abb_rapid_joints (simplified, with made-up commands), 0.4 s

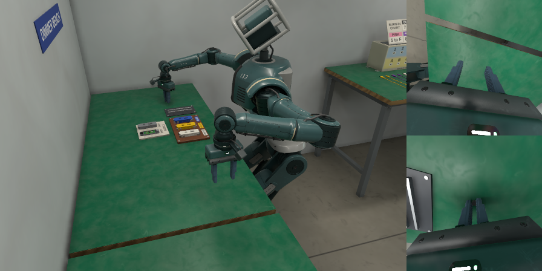R joints 84 61 -89 81 -92 85 -22, 504 -410 817, 0 0 -100, 67 -74 0, 11. L joints 78 112 -67 115 -81 99 110, 250 518 942, 0 0 -100, 96 27 0, 50. Torso joints 295. Base. Camera 330 1312 1560, -2 -86 -50, -100 4 -2
T_ROB_R: MoveAbsJ [83.9,61.4,-89.4,81.0,-92.3,84.6,-22.2], v10, fine, tool0;
T_ROB_R: g_MoveTo 10.9;
T_ROB_L: MoveAbsJ [78.4,112.3,-66.8,115.4,-80.6,99.0,110.1], v10, fine, tool0;
T_ROB_L: g_MoveTo 50.4;
Set_torso [295.1];
Set_base [0.0,0.0,0.0];

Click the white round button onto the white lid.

T_ROB_R: MoveAbsJ [87.1,61.5,-87.8,85.4,-91.5,89.4,-16.5], v150, fine, tool0;
T_ROB_R: g_MoveTo 8.0;
T_ROB_L: MoveAbsJ [78.4,112.3,-66.9,115.4,-80.6,99.0,110.1], v10, fine, tool0;
